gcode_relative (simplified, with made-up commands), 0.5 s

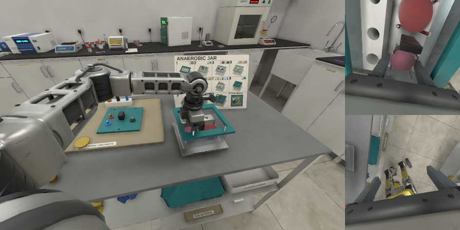R 330 -249 360, 0 0 -100, -29 -96 0, 110. L 487 173 66, 1 0 -100, -75 -66 0, 57. Base. Camera 114 43 452, 68 39 -62, 50 -86 0

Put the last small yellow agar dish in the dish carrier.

T2 G91 G1 X-0.2 Y0.2 Z23.4 A0.0 B0.0 C0.0 S71.6
